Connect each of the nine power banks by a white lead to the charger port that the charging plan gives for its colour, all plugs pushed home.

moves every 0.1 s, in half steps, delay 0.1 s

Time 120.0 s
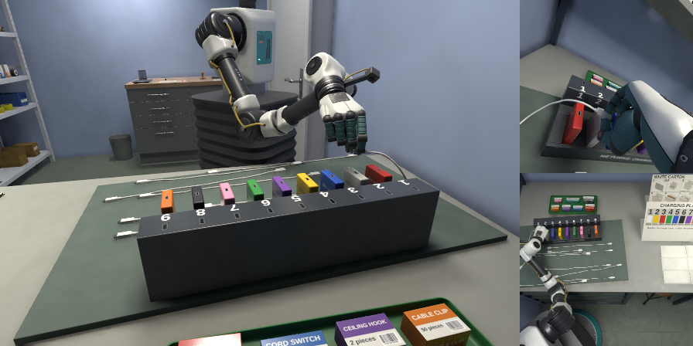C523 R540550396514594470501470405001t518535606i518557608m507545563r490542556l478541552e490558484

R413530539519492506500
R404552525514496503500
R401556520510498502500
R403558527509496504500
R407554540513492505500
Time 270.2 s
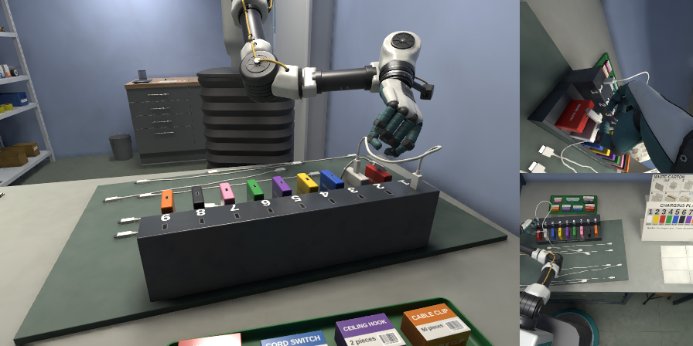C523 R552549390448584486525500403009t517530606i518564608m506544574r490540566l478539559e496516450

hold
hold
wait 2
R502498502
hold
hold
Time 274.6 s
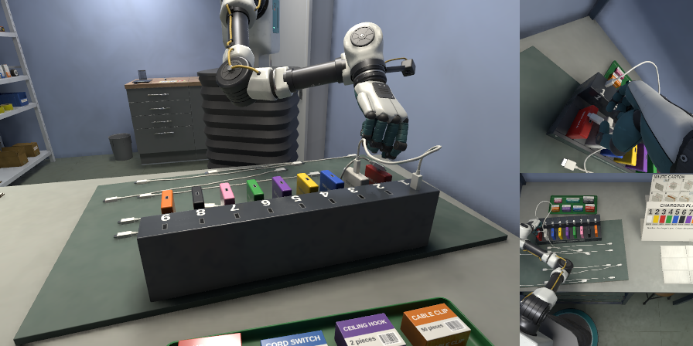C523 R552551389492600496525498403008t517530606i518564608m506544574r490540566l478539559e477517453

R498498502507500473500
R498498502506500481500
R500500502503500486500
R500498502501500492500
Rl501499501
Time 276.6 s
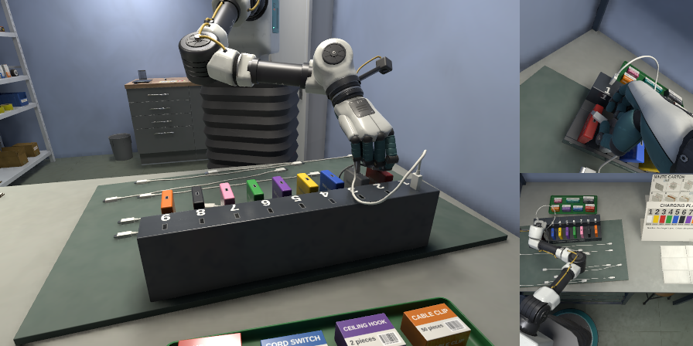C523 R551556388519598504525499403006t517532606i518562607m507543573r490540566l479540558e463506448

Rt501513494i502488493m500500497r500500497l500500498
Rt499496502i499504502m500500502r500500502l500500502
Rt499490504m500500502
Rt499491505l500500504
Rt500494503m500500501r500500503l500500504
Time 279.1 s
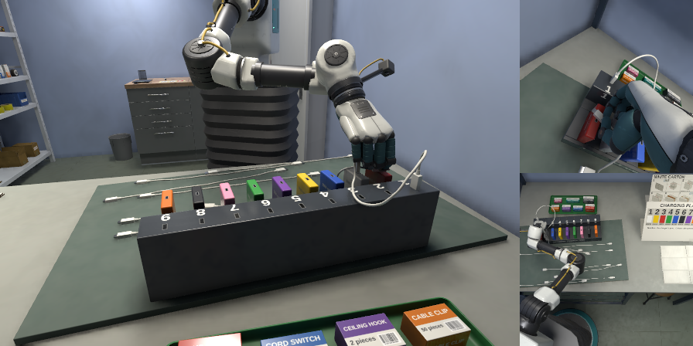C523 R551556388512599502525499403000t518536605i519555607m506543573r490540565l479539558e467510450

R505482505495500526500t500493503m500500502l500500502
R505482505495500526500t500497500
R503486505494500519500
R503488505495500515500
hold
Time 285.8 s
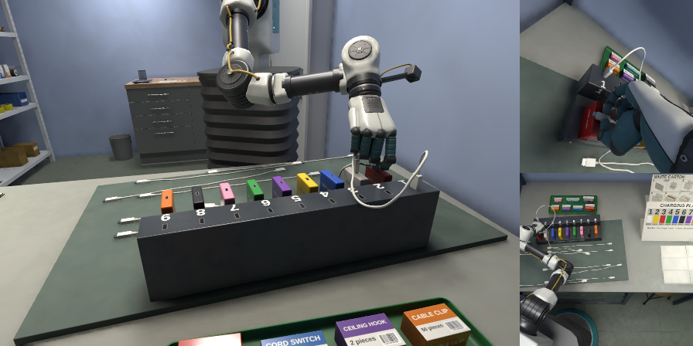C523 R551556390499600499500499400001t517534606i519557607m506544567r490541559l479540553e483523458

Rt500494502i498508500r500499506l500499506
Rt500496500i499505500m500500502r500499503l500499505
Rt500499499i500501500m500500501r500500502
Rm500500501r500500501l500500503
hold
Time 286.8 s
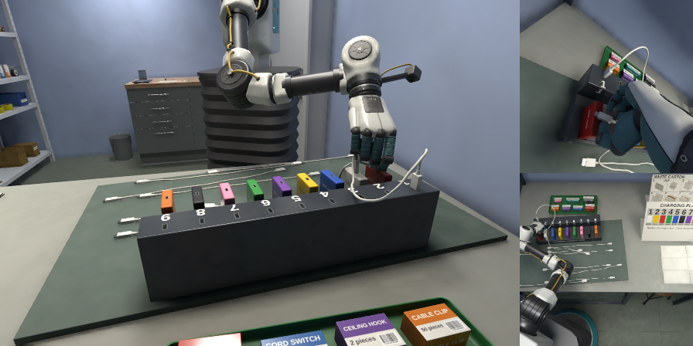C523 R551556390499600499500499400009t518530607i518564608m506543574r490540566l479539561e483523458

Rl500500499
Rl500500499
R498500502502504509500
R495502503503508515500l500500499
R497502504502508513500
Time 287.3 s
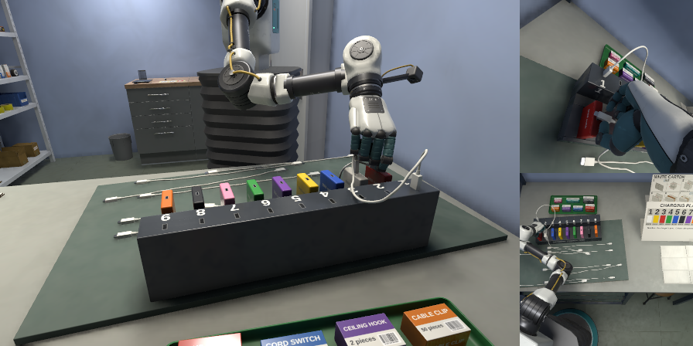C523 R550557390494600500497500400009t518530607i518564608m506543574r490540566l479539560e487524459

hold
R500496502
R500496502500500500500
Rl501500500
hold
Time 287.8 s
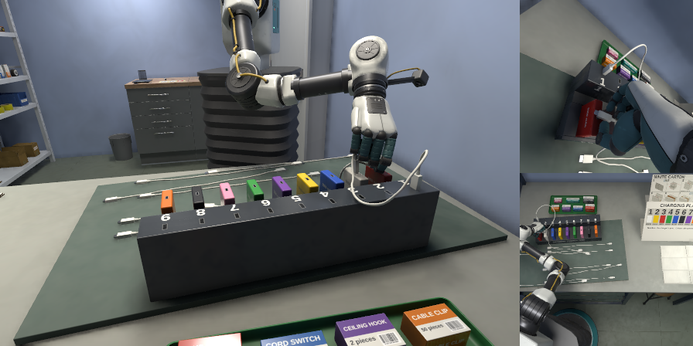C523 R550557390491600501496500400009t518530607i518564608m506543574r490540566l479539559e489525460

Rt500505500i500495500
hold
Ri501495500
Rt500502500i501495500
Ri501495500
Rt500499499i500498499
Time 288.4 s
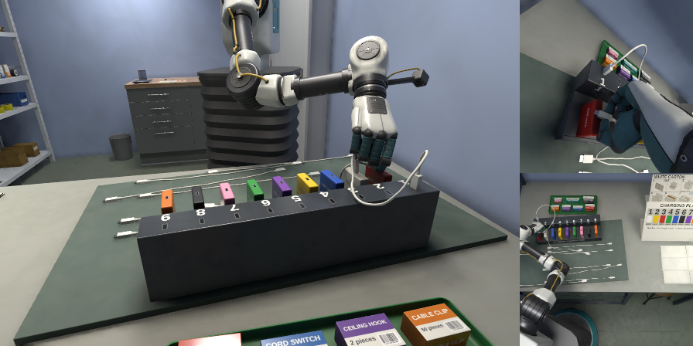C523 R550557390491600501496500400002t517534607i519559608m506543574r490540566l479539559e489525460

Rt501503497i501495497m500500498r500500498l500500499
Rt501508496i501492495m500500497r500500497l500500497
Rm500500497
Ri501492496m500500497r500500497
Rm500500497r500500497l501501497
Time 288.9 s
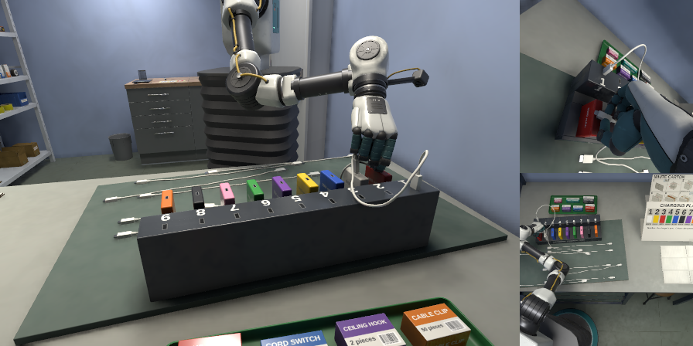C523 R550557390491600501496500400001t518534606i518557608m507544571r490540563l479539557e489525460

Rm500500497
Rt501508496m500500497r500500497
Rm500500497r500501497l500500498
hold
Ri502491495m500500497r500501497l500500498
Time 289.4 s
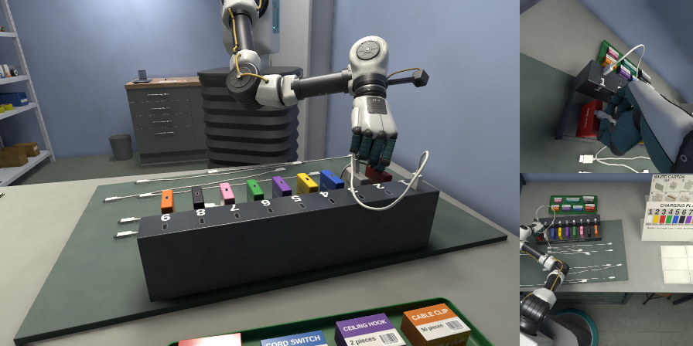C523 R550557390491600501496500400001t518534606i518557608m507544567r490541559l479540554e489525460

R500492502
R499488504
R499482504t500508496m500501498r499501499l500501499
R500480502
hold
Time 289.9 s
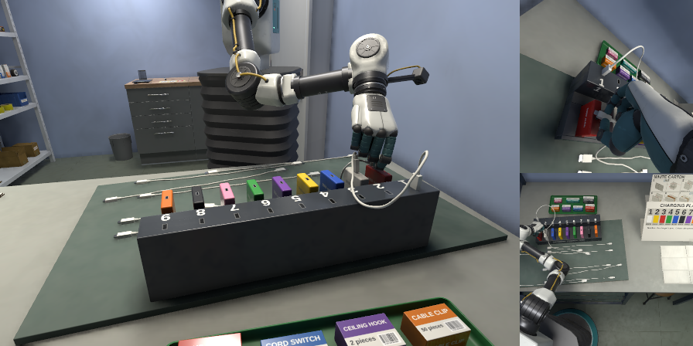C523 R550555390491600501496500400001t518534606i519557608m507544563r490542557l479541552e489524459

R500492502
hold
hold
Rt501514493i502486492m500500501r500501500
Rt502521487i504480486
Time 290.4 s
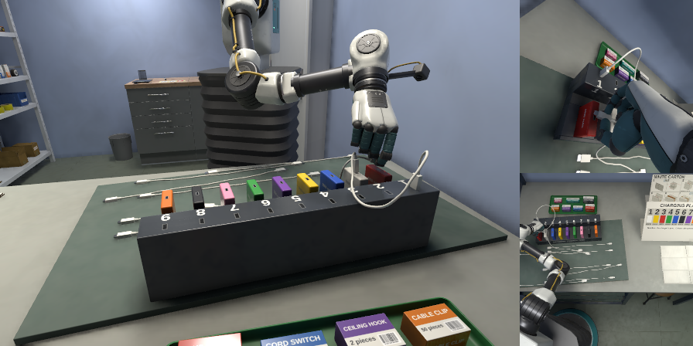C523 R550554390491600501496500400001t518534606i519557608m507545563r490542556l478541551e489524459

Rt503524485i505478483
Rt503524484i504477482
Ri505477482m500500499l500501500
hold
Rr500501499
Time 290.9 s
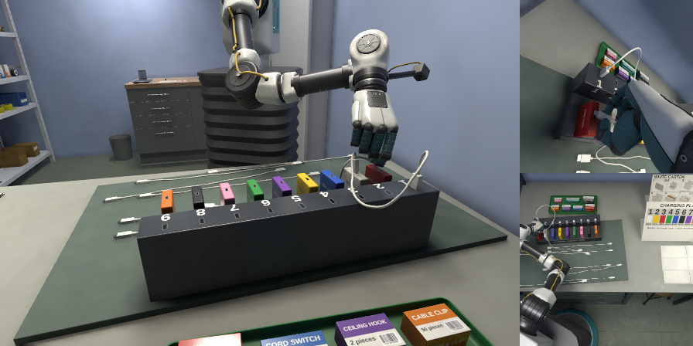C523 R550554390491600501496500400001t518534607i519557609m507545563r490543556l478542551e489524459

R500494502499498504500
R502494502498496510500
R502492502499492518500
R504490503497490526500
R504490501496486530500
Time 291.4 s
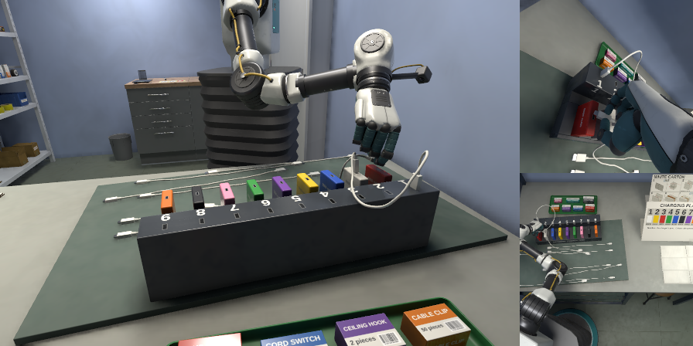C523 R550553390480598499501499400001t518535607i519557609m507545563r490543556l478542551e495525460

R504490501496486532500
R502488502496484534500
R503488505495484536500
R504490503494484533500
R502490502494484533500
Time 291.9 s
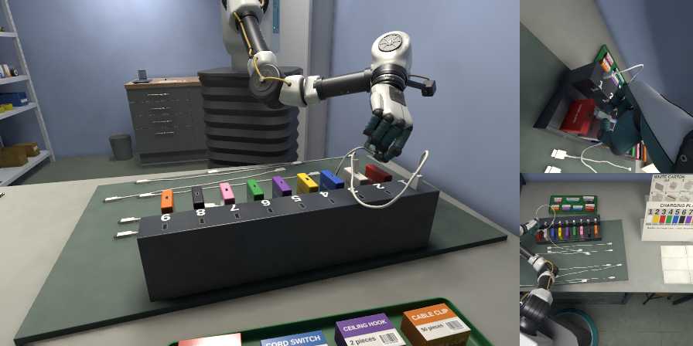C523 R550551390453588492514498401001t518535607i519557609m507545563r490543556l478542551e506526465

R500490502495484536500
R502490502495486536500
R504494503493488535500
R505498505493492535500
R505502505491496535500
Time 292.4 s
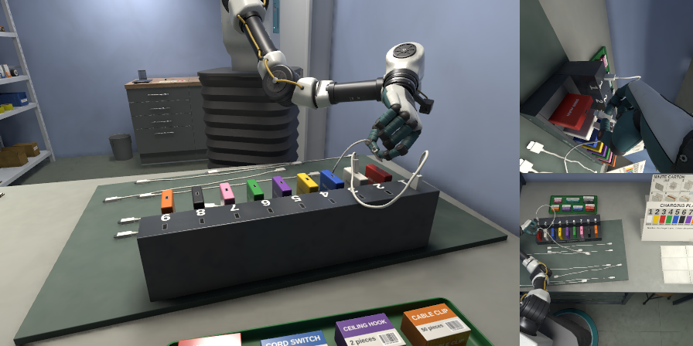C523 R550550389430569482526500403001t518535607i519557609m507545563r490543556l478542551e515526470

R507502505489500537500
R507502505489500537500
R507502505489500537500
R505502505489500535500
R507502505492498531500
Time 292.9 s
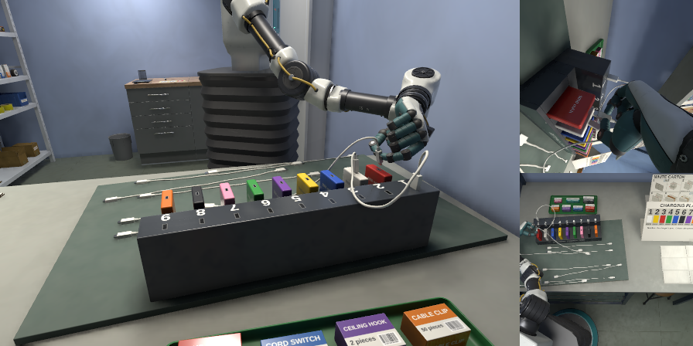C523 R551550390412542477525500403001t518535607i519557609m507545563r490543556l478542551e526522474

R505500505494498523500
R503500505495500517500
R499498504496500511500
hold
hold
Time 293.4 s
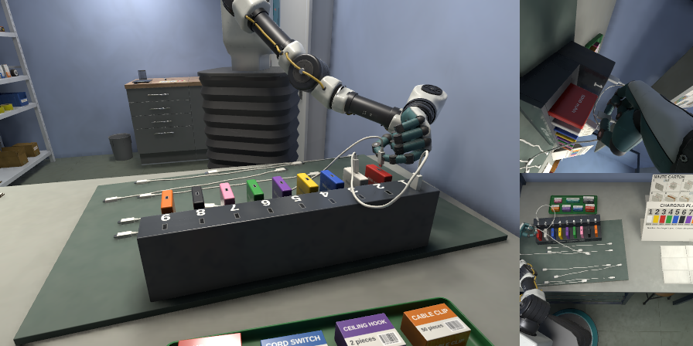C523 R552550390407528475526500403001t518535607i519557609m507545563r490543556l478542551e531519474

hold
hold
hold
R495496503
hold
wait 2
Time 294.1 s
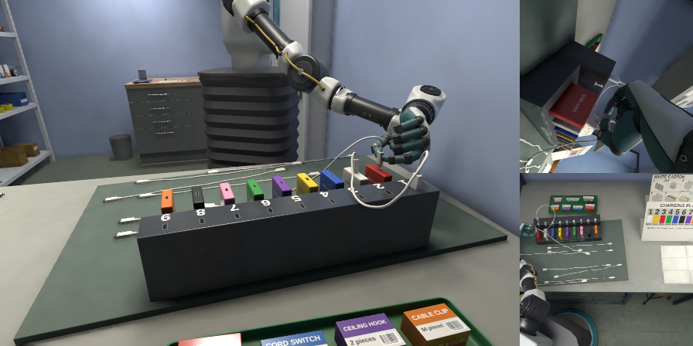C523 R552550390407528475526501403001t518535607i519557609m507545563r490543556l478542551e530519475

R500496502499500506500
R500498502498500510500
R499498504499500508500
hold
R499496504
hold
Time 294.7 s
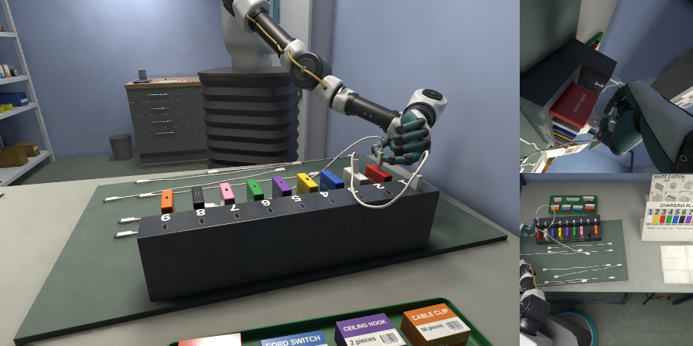C523 R552550390406523475526501403001t518535607i519557609m507545563r490543556l478542551e532518474

hold
hold
R497498504
R495500503
R495500503
R498500502
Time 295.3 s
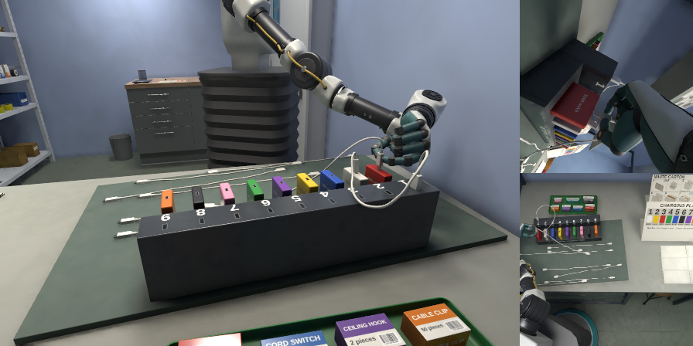C523 R552551390406523475526501403001t518535607i519557609m507545563r490543556l478542551e532518474

hold
R499498504
R497500504
hold
R497500504
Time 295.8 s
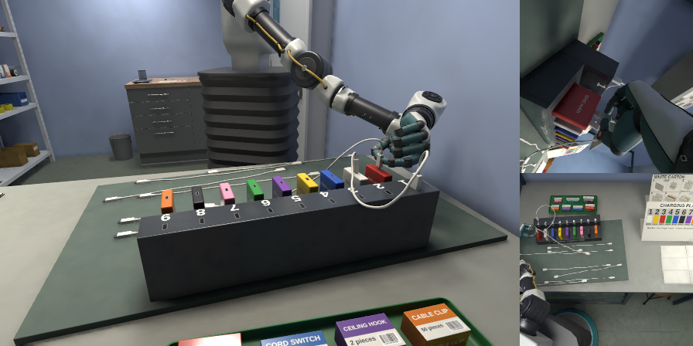C523 R552552390406523475526501403001t518535607i519557609m507545563r490543556l478542551e532517474

hold
hold
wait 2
R497500504
hold
R497502504
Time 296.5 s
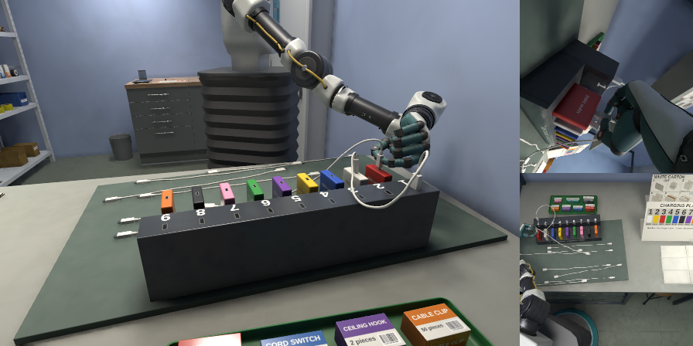C523 R552552390406523475526501403001t518535607i519557609m507545563r490543556l478542551e533517474

hold
hold
hold
hold
hold
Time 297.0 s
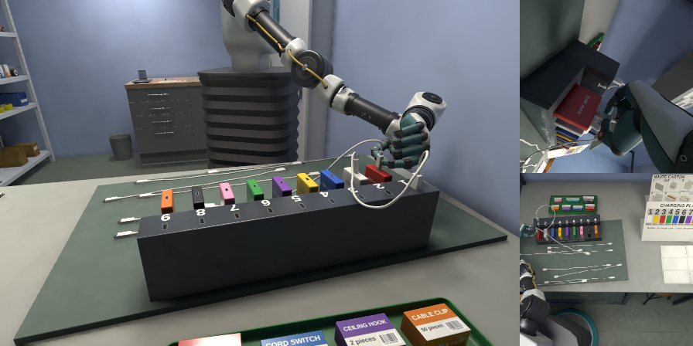C523 R552552390406524475526501403001t516535606i519557609m507545563r490543556l478542551e533517474

hold
hold
R497500504
R497504504
hold
R497506506
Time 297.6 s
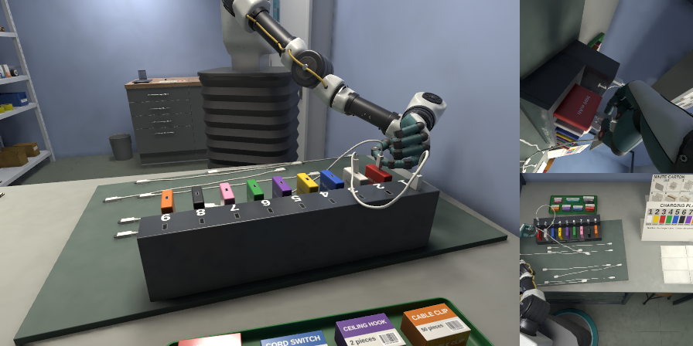C523 R552552390406524475526501403001t516535606i519557609m507545563r490543556l478542551e533516474

hold
hold
R497506504
Rt506523485i505476480
hold
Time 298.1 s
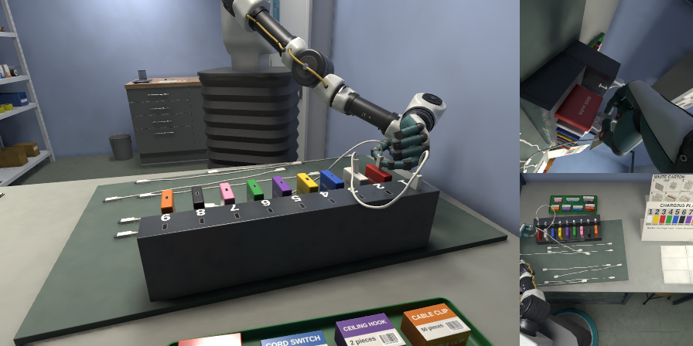C523 R552553390406524475526501403001t515535606i519557609m507545563r490543556l478542551e534516474

hold
R499498504
Rt505518489i504481486
R497500506t502507497i501493496
Rt500499500i500501500
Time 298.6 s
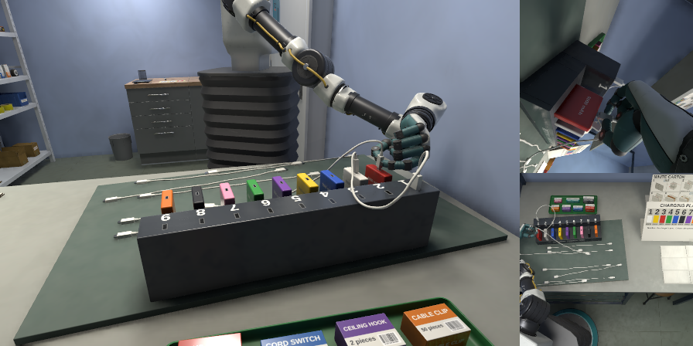C523 R552553390406524475526501403001t515535606i519557609m507545563r490543556l478542551e533516474

Rt500496501i500503500
Rt500494501i500505500
Rt501493502i499507499m500499505r500498503l501498503
Rt502498500i499505499m500498507r500499503l500499503
Rt502501499i499502499m500498508r500499505l500499504
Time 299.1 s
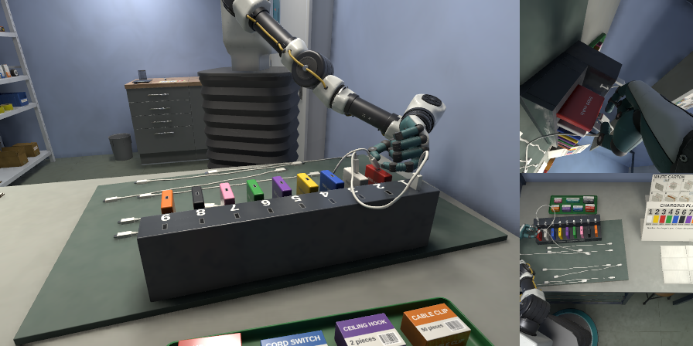C523 R552553390406523475526501403010t516528608i518564609m507543567r490542558l478541553e533517474

Rm500500506r500499503l500499502
Rt501501499m500501505r500497504l501498504
Rr500498504
Rr500499505l501499503
Rr500500502
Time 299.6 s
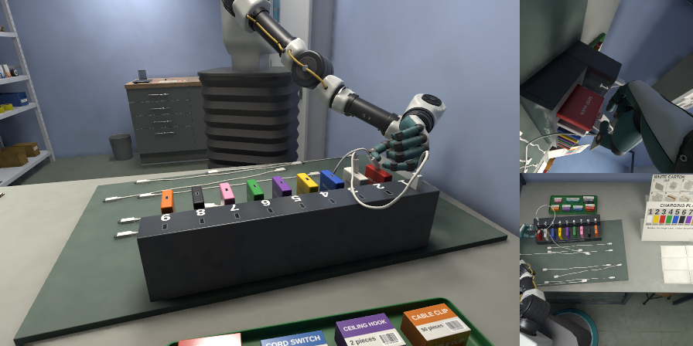C523 R552553390406523475526501403008t517530606i517564608m507543574r490540564l479539558e533517474

Rr500501502l500500501
R498494502500500498500t500498500i500501499
R498494502501500492500
R495492503505498485500
R495492503506498477500i500501500
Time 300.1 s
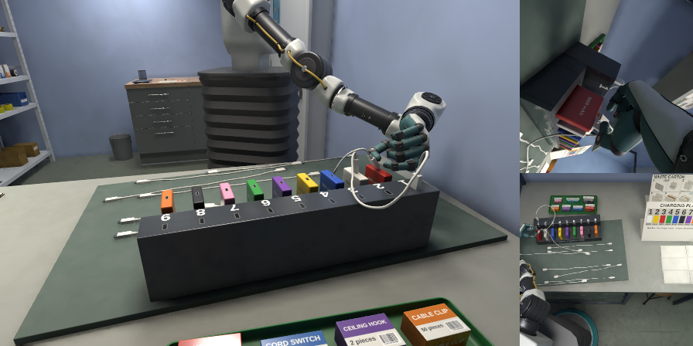C523 R552553390408529475527501404010t517529606i518565607m507544574r490540566l478539559e530519475

R493490503509498471500
R494490501510498467500
R494490501511498463500
R496490501511496463500
R494490501511496463500
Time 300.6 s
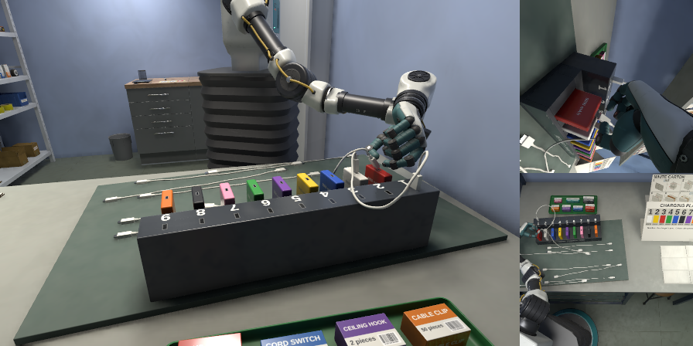C523 R551553390420556477529502404011t517529606i518566607m507544574r490540566l478539559e520525473

R493492503511498463500
R493492503511498463500
R494492501511498463500
R494492501511496463500
R492492500511496463500
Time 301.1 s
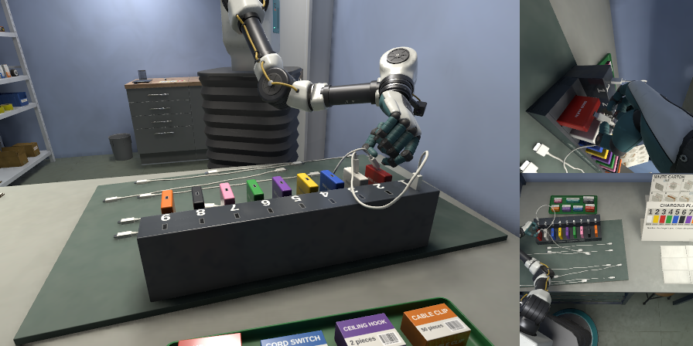C523 R551553390443580481532501405011t517529606i518566607m507544574r490540566l478539559e507528468

R492492500510498467500
R494492501509498471500
R496494501509498475500
R496496501508498481500
R498496502504500489500
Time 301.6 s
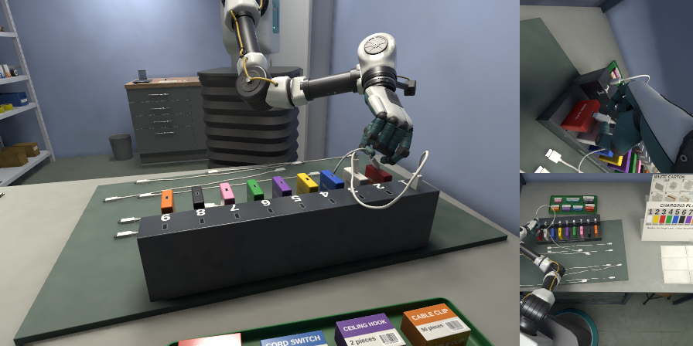C523 R550553389464592487535500406011t517529606i518566607m507544574r490540566l478539559e493526462

hold
R499496504
hold
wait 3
R502496502
hold
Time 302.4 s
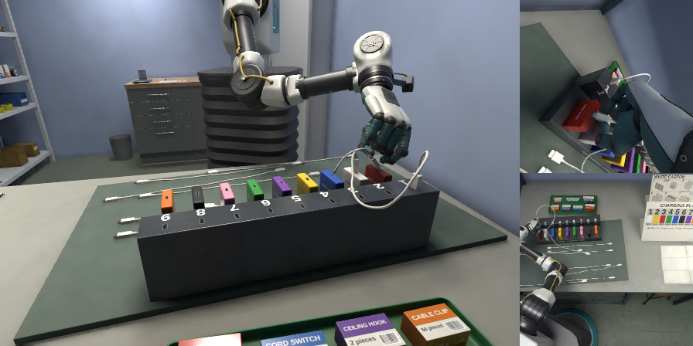C523 R550553390466593488534500406011t517529606i518566607m507544574r490540566l478539559e492526461

hold
R500498502
hold
hold
R494500501500504500500
R490504500500506502500t500503499i500497499m500500499r500500499
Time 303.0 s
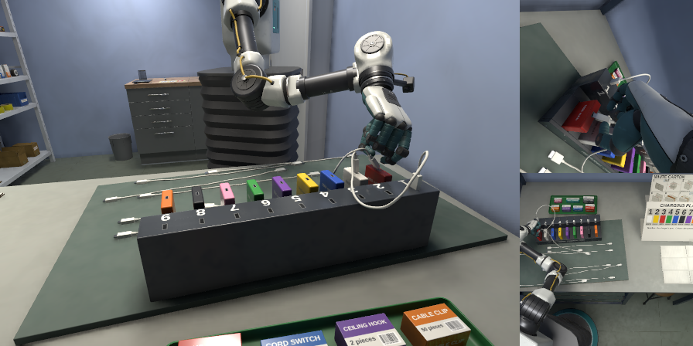C523 R550553389466593488533500406011t517529606i518566607m507544574r490540566l478539559e492526461

R492504500t500500501i499500500m499500500r500499500
Rt500504499i500497499m500500499r500500499
Rt500499501i500500501m500500501r500500501
Rr500501500
Rr500500501
Rt500504500i500495500
hold
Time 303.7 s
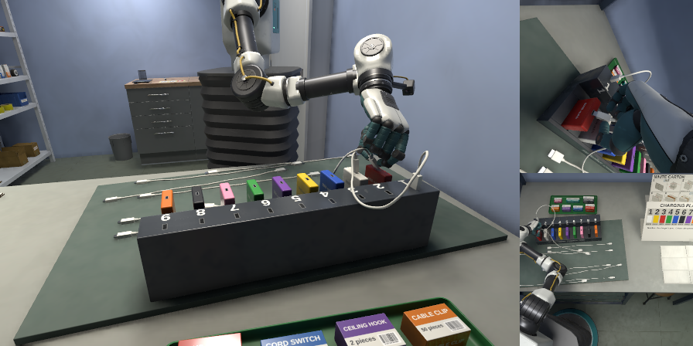C523 R549554389465593488532500405009t517529607i518564608m506543574r490540566l478539559e492526461

Rt500505500i501495500
Ri501495500
Ri501495500r500500499
Rt500497499i500499499
Rt500501498i500498498m500500499
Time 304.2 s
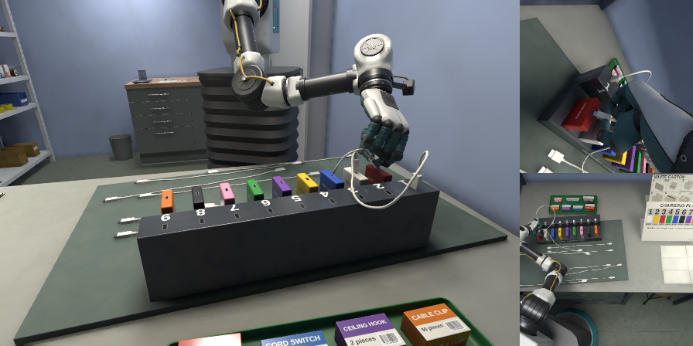C523 R549554389465593488532500405002t517534607i519558609m506544574r490540566l478539559e492526461

Rt501505496i501495496m500500497r500500497l501501498
Rt501507497i501494497l501501497
Rm500500497r500500497
Rt501507497i501493497m500500497r500500497l501500498
Rm500500497r500500497l500500498
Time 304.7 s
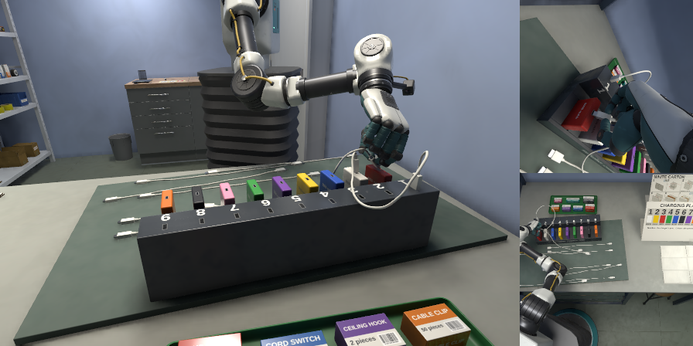C523 R549554389465593488532500405001t518534606i519557607m507544571r490540563l479540556e492526461

Ri501492497m500500497r500500497l500500498
hold
Rm500500497r500501497l500501498
hold
hold
R499494504m500500497r500501498l500501498
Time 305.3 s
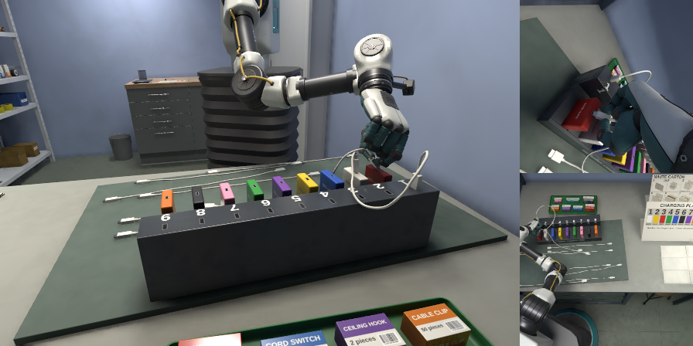C523 R549554389465593488532500405001t518534606i518557608m507544566r490541558l479541553e492526461

R500492502
R500488502
R500486502m500501499r499501499
hold
hold
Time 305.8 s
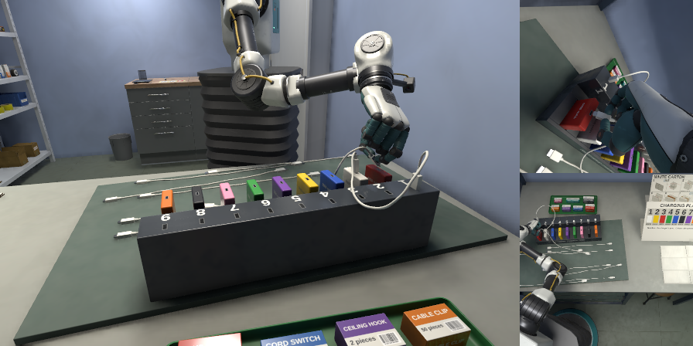C523 R549552389465593488532500405002t518534606i518557608m507544563r490542556l478541551e492525461

hold
Rt501510495i502490494
Rt502517490i504484489m500500501r500500501l500500501
Rt503523485i505479484
Rr500501500
Rt503524484i505478483m500500499l501500499
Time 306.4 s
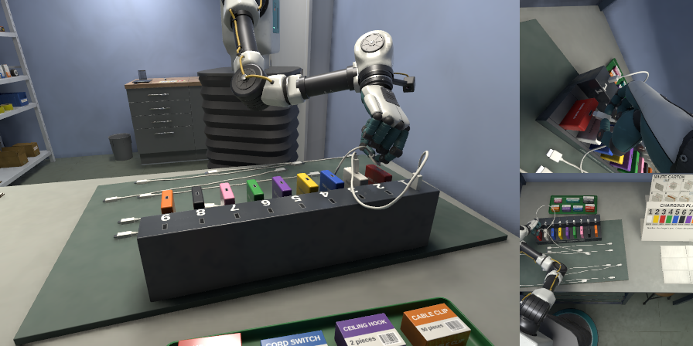C523 R549552389465593488532500405001t518534606i519557608m507545564r490542557l478542552e492525461

Rr500501499
hold
R500496502497502504500
R502496502496502509500
R505496505492502519500
